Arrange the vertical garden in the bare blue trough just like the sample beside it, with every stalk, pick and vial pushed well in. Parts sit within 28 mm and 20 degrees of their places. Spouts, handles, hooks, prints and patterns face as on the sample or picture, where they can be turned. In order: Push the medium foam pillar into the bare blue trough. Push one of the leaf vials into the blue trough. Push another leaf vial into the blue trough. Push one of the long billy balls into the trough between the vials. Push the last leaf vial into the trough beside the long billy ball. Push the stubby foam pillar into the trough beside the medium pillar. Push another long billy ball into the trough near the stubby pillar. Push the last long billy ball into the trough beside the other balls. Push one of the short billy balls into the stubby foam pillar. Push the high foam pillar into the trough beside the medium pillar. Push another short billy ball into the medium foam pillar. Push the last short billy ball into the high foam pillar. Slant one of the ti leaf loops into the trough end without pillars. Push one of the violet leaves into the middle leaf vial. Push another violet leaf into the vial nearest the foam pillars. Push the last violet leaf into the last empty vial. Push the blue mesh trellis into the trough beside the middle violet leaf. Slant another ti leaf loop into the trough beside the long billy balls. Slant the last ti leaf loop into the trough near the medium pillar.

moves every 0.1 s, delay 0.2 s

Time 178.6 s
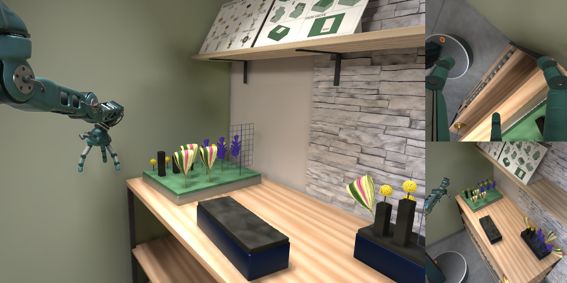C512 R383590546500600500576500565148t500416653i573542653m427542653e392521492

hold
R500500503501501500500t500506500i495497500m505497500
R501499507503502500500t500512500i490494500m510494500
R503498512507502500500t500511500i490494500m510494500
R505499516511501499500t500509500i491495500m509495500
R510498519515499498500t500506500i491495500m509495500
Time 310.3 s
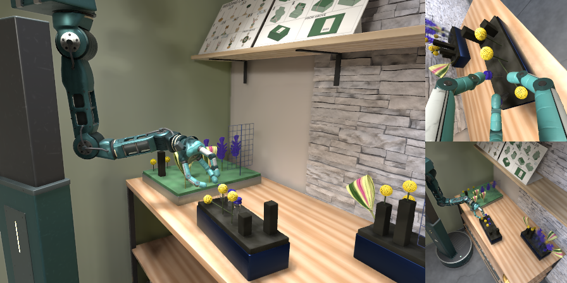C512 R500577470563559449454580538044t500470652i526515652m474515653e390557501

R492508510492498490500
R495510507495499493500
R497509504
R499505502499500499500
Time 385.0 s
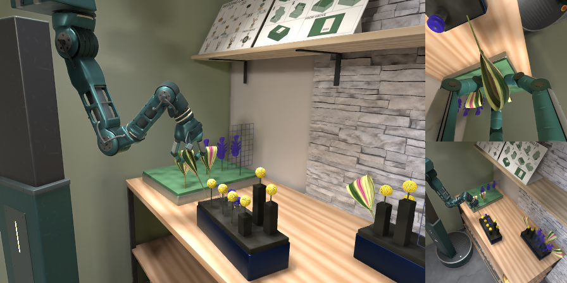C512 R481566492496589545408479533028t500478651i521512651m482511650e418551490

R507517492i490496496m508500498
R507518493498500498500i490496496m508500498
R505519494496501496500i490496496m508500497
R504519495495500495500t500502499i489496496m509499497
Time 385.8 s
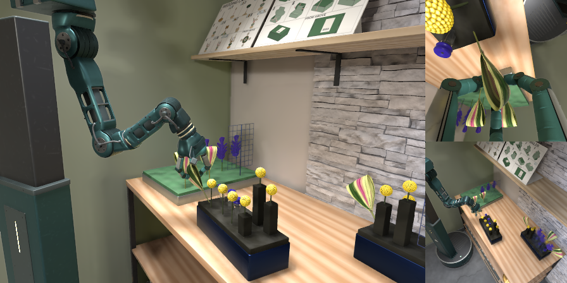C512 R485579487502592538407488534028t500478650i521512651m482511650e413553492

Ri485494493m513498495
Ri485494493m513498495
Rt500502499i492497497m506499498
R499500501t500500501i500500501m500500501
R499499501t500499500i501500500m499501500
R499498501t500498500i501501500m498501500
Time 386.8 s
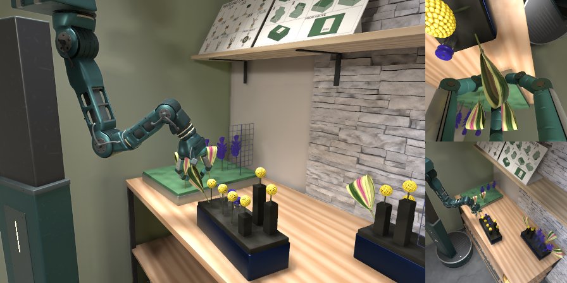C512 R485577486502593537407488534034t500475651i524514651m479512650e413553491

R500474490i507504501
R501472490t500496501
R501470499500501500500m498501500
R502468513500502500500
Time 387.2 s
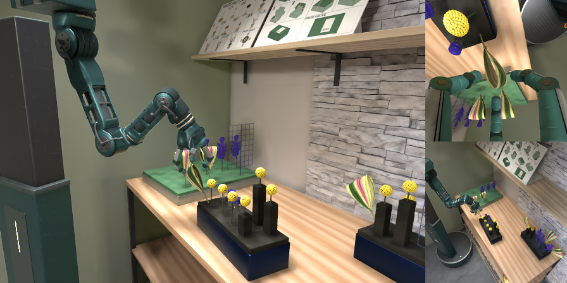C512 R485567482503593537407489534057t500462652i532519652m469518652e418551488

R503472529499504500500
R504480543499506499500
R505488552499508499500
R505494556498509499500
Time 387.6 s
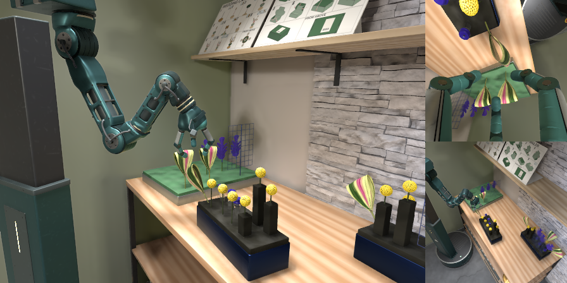C512 R487556493506593536409490540058t500462652i532519652m468518652e424549491

R506497556498510498500
R506499555498511498500
R506499555499512498500
R506498555498512498500
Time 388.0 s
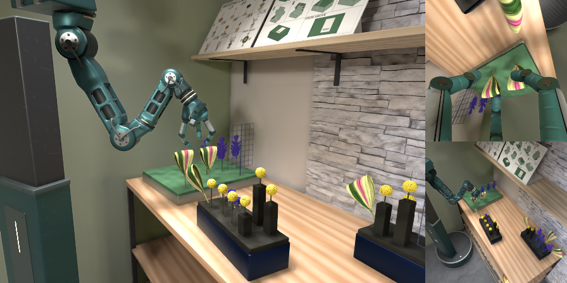C512 R489554516513594532415494553058t500462652i532519652m468518652e424549504

R506498555498512498500
R505498556498513498500
R504498555498512498500
R503498555498511498500
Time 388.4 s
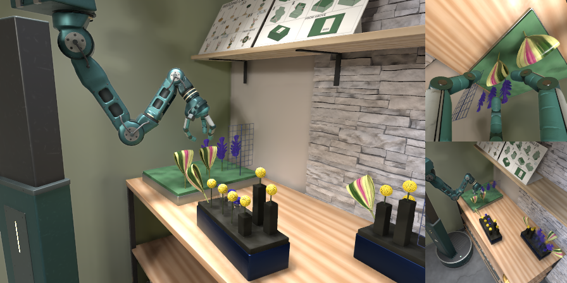C512 R492553539521594526426498568058t500462652i532519652m468518652e426547518

R502499554498510498500
R501500553499509498500
R500502548499507498500
R500504540499505499500
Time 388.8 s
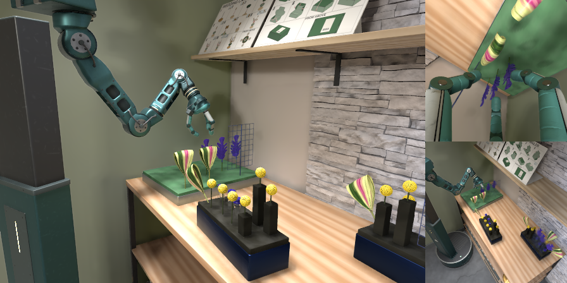C512 R493553562527594520438502578058t500462652i532519652m468518652e427541532

R500505528500503500500
R500506517
R500505508
hold
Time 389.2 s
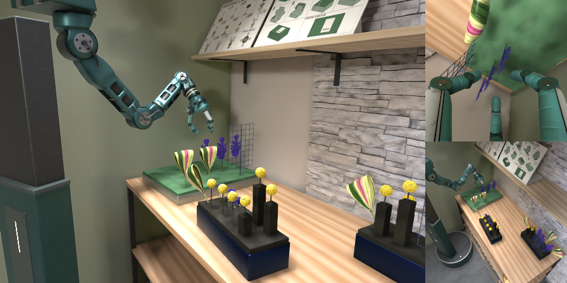C512 R493555575529594517442503581058t500462652i532519652m468518652e427537540

R500501500
hold
R500500500
R500503500t500505500i495497500m504498500
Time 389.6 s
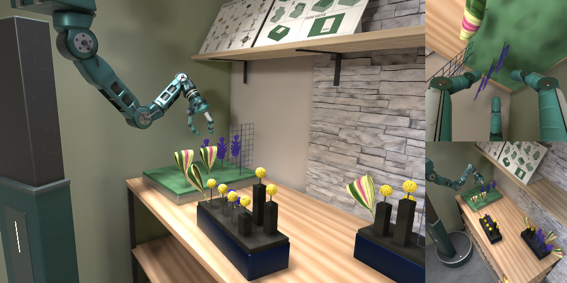C512 R493556576529594518442503581058t500462652i532519652m468518652e427537540

R500509500t500511500i491495500m509495500
R500515499t500512500i490494500m510494500
R500519500t500512500i490494500m510494500
R501522500t500502499i496498499m503498499
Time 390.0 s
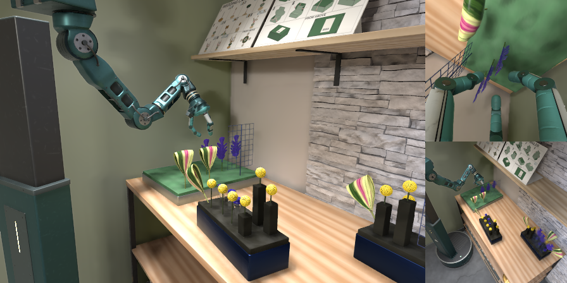C512 R493559576529594518442503581040t500472652i525514652m475514652e426538539

R500523500500501499500t500506498i491495497m508495497
R500521500t500502500i498499500m502499500
R500517500500500500500t500504500i496498499m504498499
R499512500t500499502i501501502m498501502
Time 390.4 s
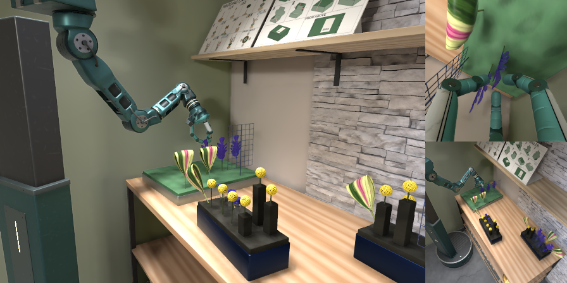C512 R494568576530594517442503582023t500479651i517510651m483510651e424541537

R500505500t500501500i497498500m502499500
R500501500t500507497i491495496m508495496
Rt500500501i501501500m500500501
Rt500498501
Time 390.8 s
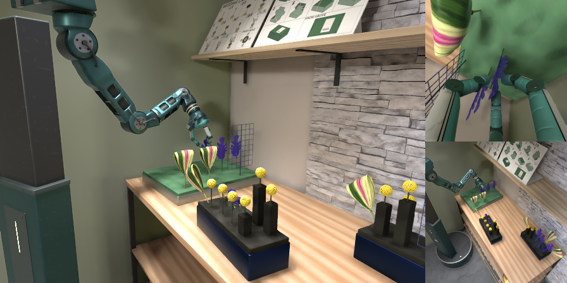C512 R494571576529594517442503581018t500482651i514508651m485509651e423541536

Rt500501502i500500503m500500503
Rt500505500i498499501
Rt500505500i496498500m505497500
Rt500506500i495497500m505497500
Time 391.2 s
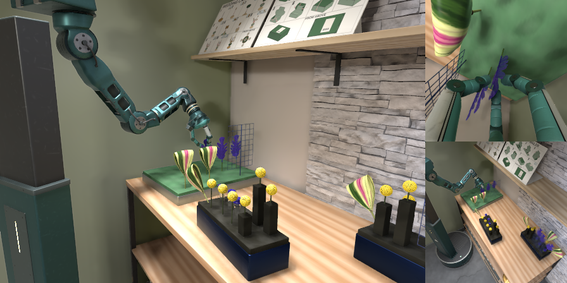C512 R494571576529594517442503581017t500483653i514508653m485509653e423541536

Rt500505500m505497500
Rt500505500i495497500m505497500
Rt500500499i495497499m506497499
Ri494496499m501499499
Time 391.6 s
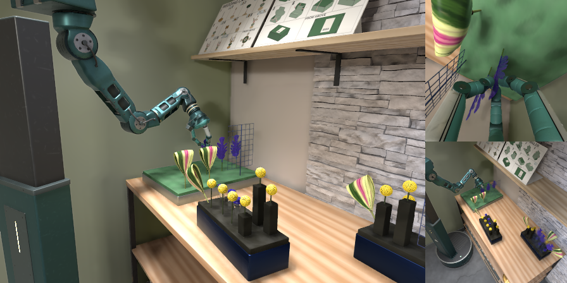C512 R493571576529594517442503581007t500488653i511506653m490506654e423541536

Rt500503499i496497499m503499499
Rt500507498i496498497m505497497
Rt500511496i493496495m510494495
Rt500512494i490494493m512493493
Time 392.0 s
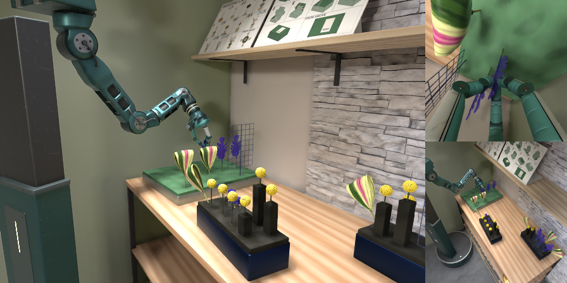C512 R493571576529594517442503581003t500488653i508505653m492504653e423541536

R500496500m511493493
R500490500i490494494m510493494
R500483500i491494494m510493494
R500478500
R500478500i491494495m510493494
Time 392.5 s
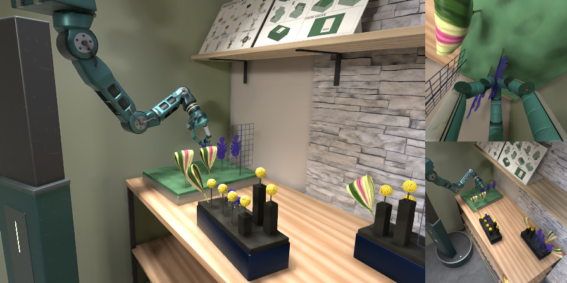C512 R494569576529594517442503581002t500489653i507504652m493504652e424541537

R500479500i491494495m510493494
R499486500i492494495m509493494
R499494500i492494495m509493494
R500500500i492494495m509492494
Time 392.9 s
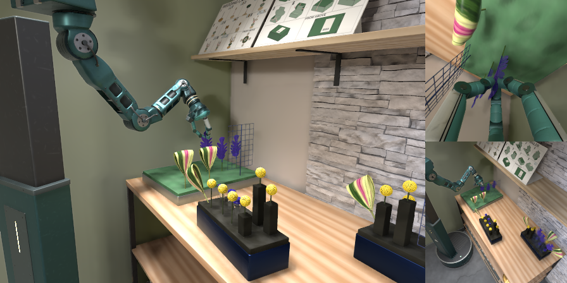C512 R494560576530594518442503581001t500489653i507504652m493504653e426538539

Ri492494495m509492494
Ri492493495m509492494
Ri492493495m509492494
R500499500i492493495m509492494
R500492500i492493495m509492494
R500484500i493493495m509492494
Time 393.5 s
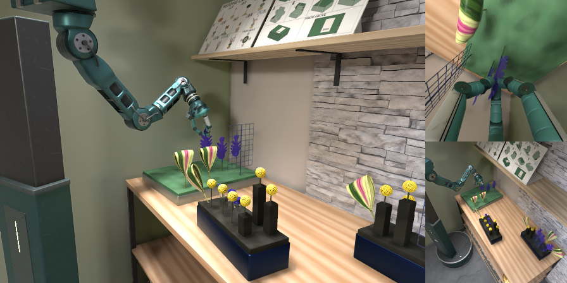C512 R493560576529594517442503581001t500489653i507504652m493504653e426538539

R502474501501500499500i493493495m509491494
R504467502503501498500i493493495m509491494
R510464507508503496500i493493495m508491494
R515465513513506494500i493493495m508491494
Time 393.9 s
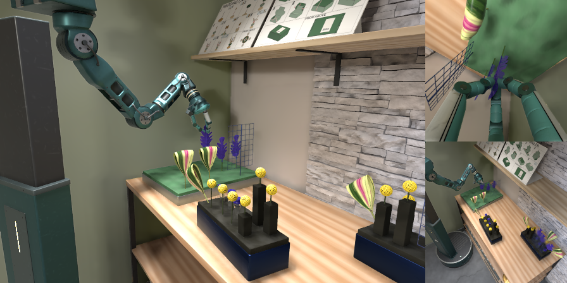C512 R494552576530593518442503582001t500489653i507504652m493504653e429535542

R518466514516507492500i493493495m508491494
R519466512516508492500i493493495m508491494
R519467509516508493500i493493495m508491494
R519467506517509493500i493493495m508491494
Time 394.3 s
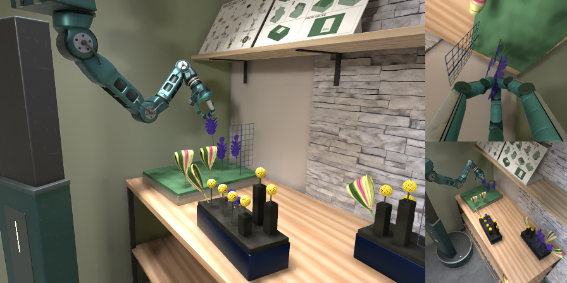C512 R501537581541585532449492586001t500489653i507504652m493504653e434530544

R520470502516509493500i494493495m508491493
R521472498516510494500i494493495m508491493
R522475494516511495500i494493495m508491494
R523478490516511496500i494493495m508491494
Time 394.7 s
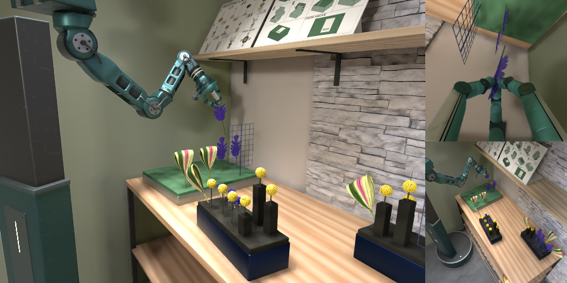C512 R509523584554572544459476588001t500489653i507504652m493504652e438526544

R522482487515511496500i494493495m508491494
R521486484515512497500i494493496m508491494
R521489482515513498500i494493496m507491494
R520492482515513499500i494493496m507491494
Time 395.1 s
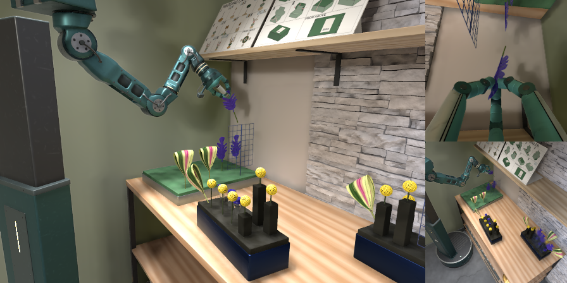C512 R519514579566557549471458586001t500489653i507504652m493504652e443524540

R519493481514513499500i494493496m507491494
R518494480514513499500t500512494i495493496m507491495
R517494479514513499500i495493496m507491495
R517494479515513499500i495493496m507491495
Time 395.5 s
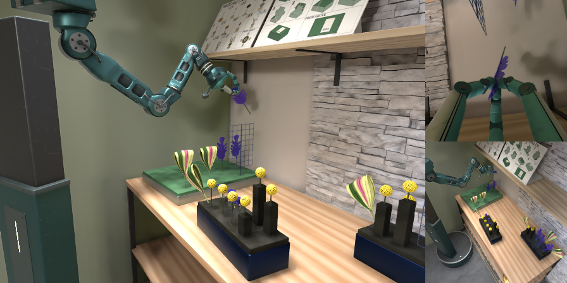C512 R528510571576545547486441579002t500489653i507504652m493504652e446524536

R516494478515513499500i495493496m507490494
R515495478514513500500i495493496m507490494
R514495477514512500500i495493496m507490494
R514495476515513499500i495493496m507490495
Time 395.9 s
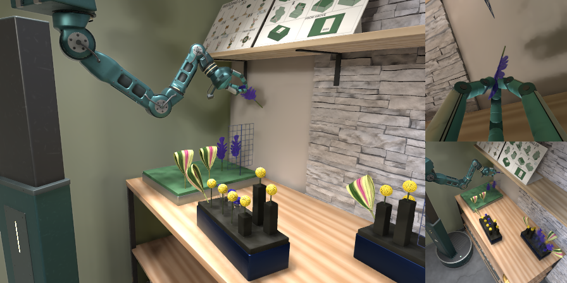C512 R535507562585535540499425566002t500489653i507504652m493504652e449524531

R513495476515513499500i495493496m507490495
R512496476514513500500i495493496m507490495
R511497475514513500500i495493496m507490494
R510498475515513500500i495492496m507491494
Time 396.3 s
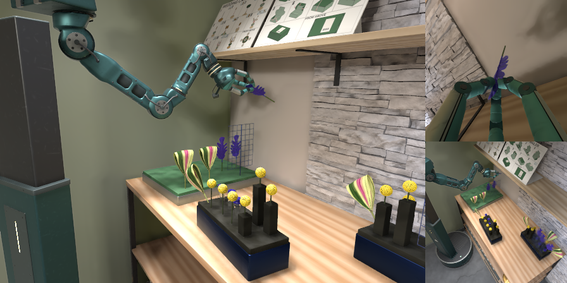C512 R541505552592527530510413548002t500489653i507504652m493504653e451525526

R509498475515513500500i496492496m507491494
R509499475514513501500i496492496m507491494
R508500474514513501500i496492497m507491495
R507500474514513501500i496492497m507491495
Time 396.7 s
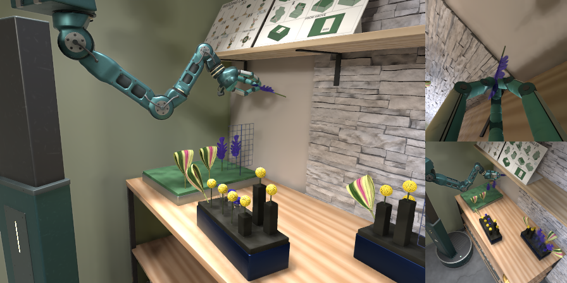C512 R545504541596522517517405525001t500489653i507504652m493504652e452525521

R506501474514513501500i496492497m507491495
R506502474514513501500i496492496m507491495
R505503474514513502500i496492496m507491495
R504504474514513502500i496492496m507491494
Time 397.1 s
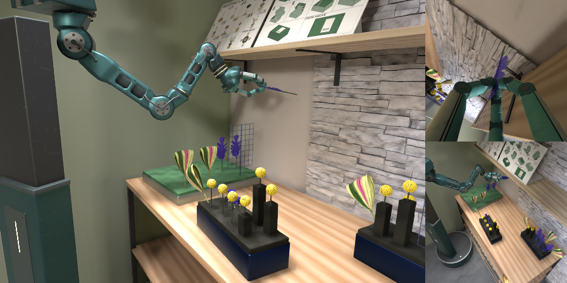C512 R549504529598521503521402502002t500489653i507504652m493504653e454524517

R503504474514513502500i496492496m507491494
R502505475514513502500i496492496m507491494
R501505476514513502500i496492496m507491494
R501506476514513503500i496492497m507491495
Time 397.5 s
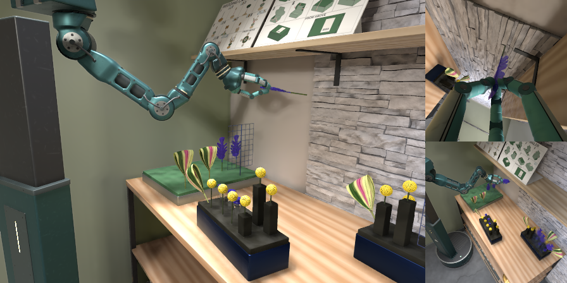C512 R550506518596525489522405477002t500489653i507504652m493504652e455524512

R500507476514513503500i496492497m507491495
R499508476514513503500t500512493i496492496m507491495
R498509477514513503500i496492496m507491494
R498509478514513503500i496492496m507491494
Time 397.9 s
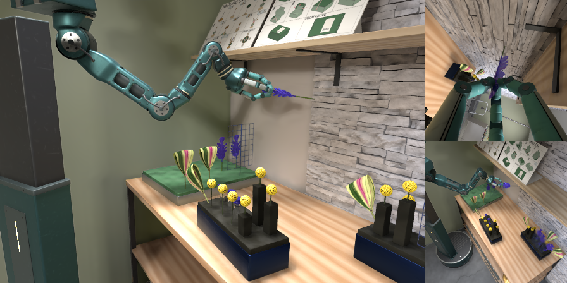C512 R550509507592532477519413454002t500489653i507504652m493504652e456524507

R497509478514514504500i496492497m507491495
R496509479514514504500i496492497m507491495
R495510480513513504500i496492496m507491495
R495511481513513504500i496492496m507491495
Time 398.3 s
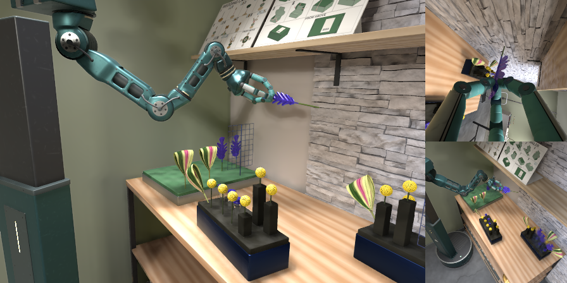C512 R549513497584542466511425434002t500489652i507504652m493504652e457523503

R495510481514513505500i496492496m507491495
R494510482514513505500i496492497m507491495
R493510483513513505500i496492497m507491495
R493511484513513505500i496492497m507491495
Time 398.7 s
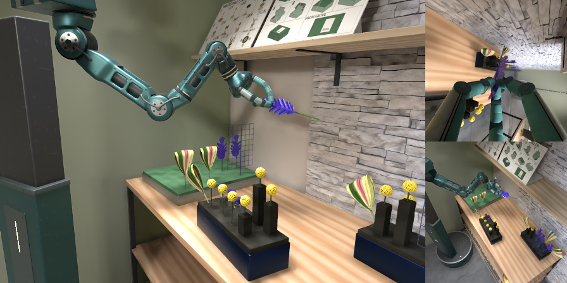C512 R547518489574555461502441420002t500489652i507504652m493504653e457522498

R492510485514513505500i496492496m507491495
R491510485513513505500i496492496m507491495
R491510486513513506500i496492496m507491494
R491510487513513506500i496492496m507491494
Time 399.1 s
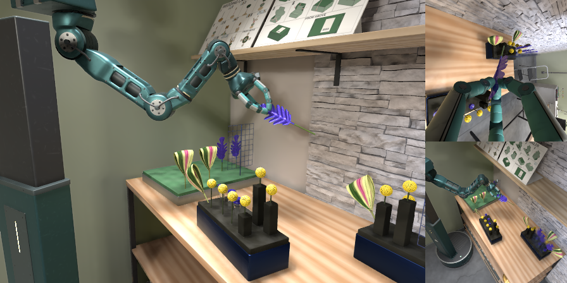C512 R543523482562568460489457410001t500489652i507504652m493504653e457522494

R491509488513513506500i496492496m507491494
R490509489513513506500i496492496m507491495
R490508490514513506500i496492497m507491495
R490508490513513506500i496492497m507491495
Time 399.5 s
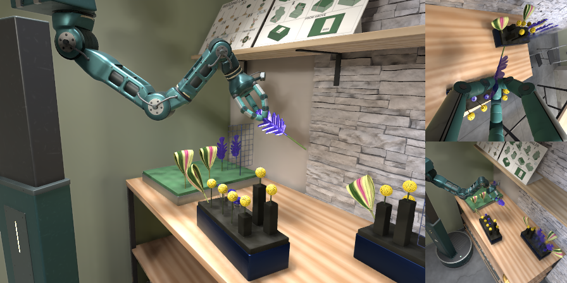C512 R539528477548580464474473407001t500489652i507504652m493504652e458520489

R490507491513512507500i496492497m507491495
R489506491513512507500i496492496m507491495
R489506492513513507500i496492496m507491495
R489505492513513507500i496492496m507491495
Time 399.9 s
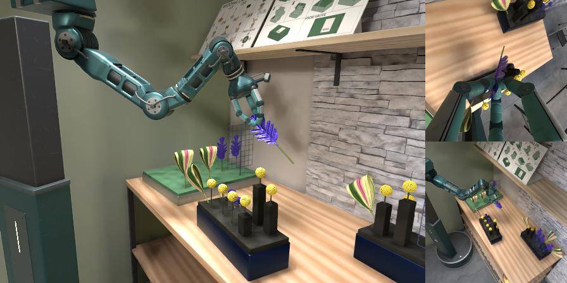C512 R534531473534590473459488409002t500489652i507504652m493504653e458519484

R489504492513512507500i496492496m507491494
R489503492513512508500i496492496m507491494
R489503493513512508500i496492497m507491495
R489502493513513508500i496492497m507491495
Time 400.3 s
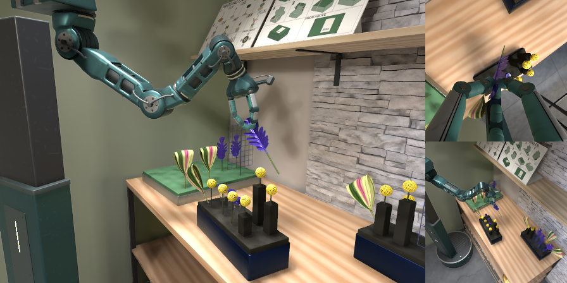C512 R529534470520597486444500417001t500489652i507504652m493504652e457517479

R489501492512513508500i496492496m507491495
R490500493511511508500i496492496m507491495
R494500496508507505500i496492496m507491494
Ri496492497m507491495
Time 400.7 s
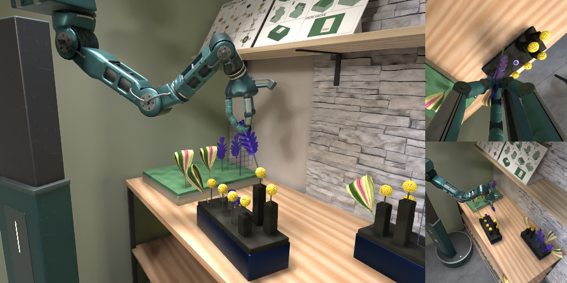C512 R524534468507600502429506430001t500489652i507504652m493504653e457515473

Ri496492497m507491495
Ri496492496m507491495
Ri496492496m507491494
Ri496492496m507491494
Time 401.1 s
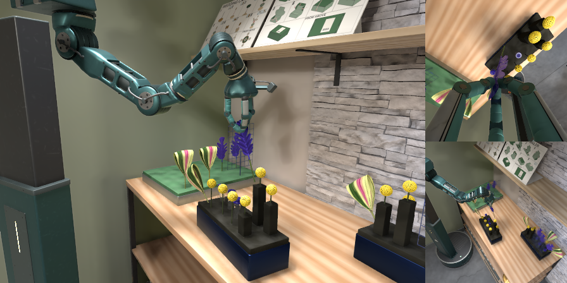C512 R523534467504600507426508433002t500489652i507504652m493504653e457515472

R497500498502502502500i496492496m507491494
R493500495507507506500i496492496m507491495
R491499492511511508500i496492496m507491495
R490499491513512509500i496492497m507491495
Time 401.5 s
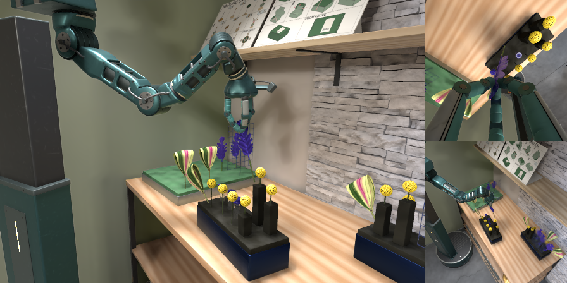C512 R522534467502600509424507435001t500489652i507504652m493504652e457514471

R491499492512510509500i496492497m507491495
R492500493510509509500i496492497m507491495
R493502495507507507500i496492496m507491495
R495505496505504504500i496492496m507491494
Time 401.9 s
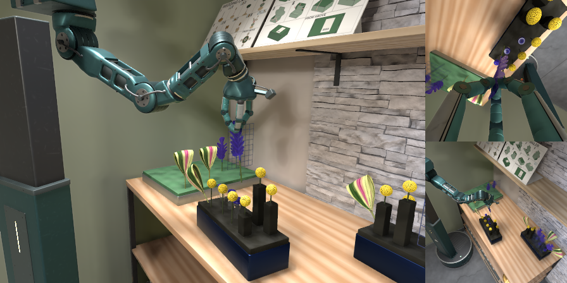C512 R518534464492596526414507449002t500489652i507504652m493504652e456511466

R497504498503502502500i496492496m507491494
Ri496492496m507491494
Ri496492496m507491495
R500500500i496492496m507491495
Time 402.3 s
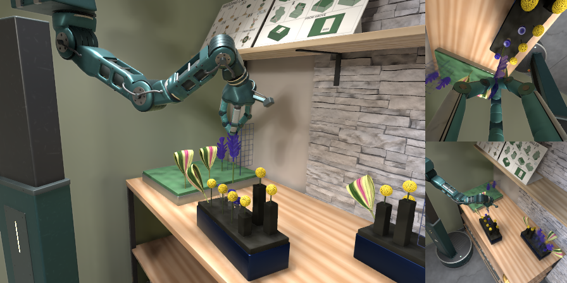C512 R516536463488594533411505455001t500489652i507504652m493504652e455511464

Ri496492497m507491495
R500503500i496492497m507491495
R499508499499500500500i496492497m507491495
R499512499i496492496m507491495
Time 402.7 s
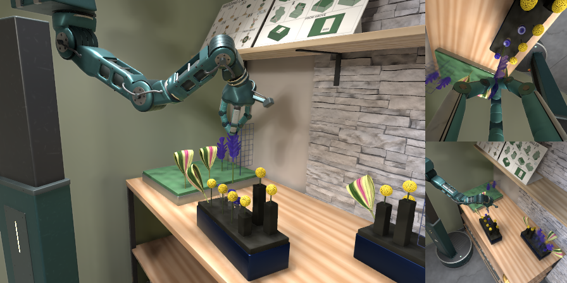C512 R516536463489594533411505455002t500489652i507504652m493504652e455511464

R499511500499500500500i496492496m507491494
R500509500i496492496m507491494
R500508500i496492496m507491494
R500509500i496492496m507491495
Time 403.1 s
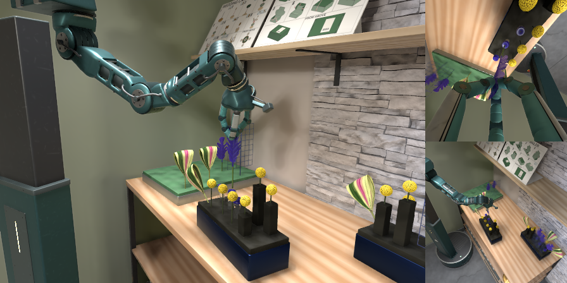C512 R516540462488594532411504455001t500489652i507504652m493504652e454513465

R500510500i496492497m507491495
R499512500i496492497m507491495
R500515500i496492497m507491495
R500517500i496492496m507491495
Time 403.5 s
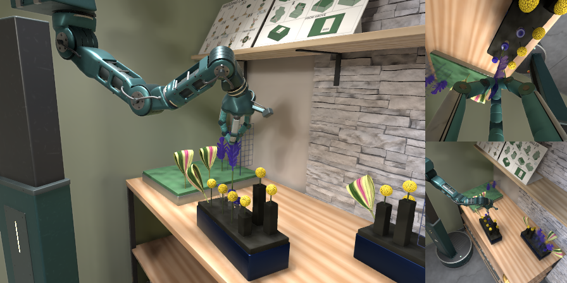C512 R516544462488594532411504455001t500489652i507504652m493504652e453515465

R500518501i496492496m507491495
R500518501i496492496m507491494
R500517500i496492496m507491494
R500512500i496492497m507491495
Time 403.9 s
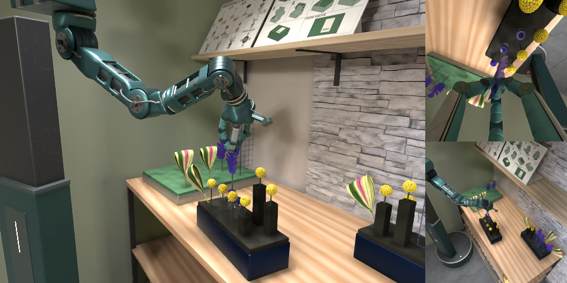C512 R516550462488594532411504455001t500489652i507504652m493504652e452518466

R500506500i496492497m507491495
Ri496492496m507491495
Ri496492496m507491495
Ri496492496m507491495
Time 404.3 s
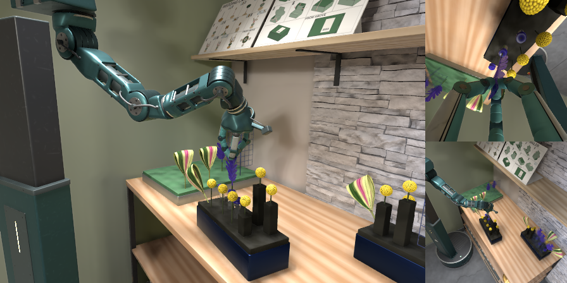C512 R516555462488594532411504455001t500489652i507504652m493504652e451519466

R500499500t500506497i498496498m504495497
R500498500t500499500i500500501m500500499
R500497500i501500500m499501500
R500496500t500499500i501501500m498501500
R500493500t500499499i502501499m498501500
R500488500t500498499i503502500m498501500
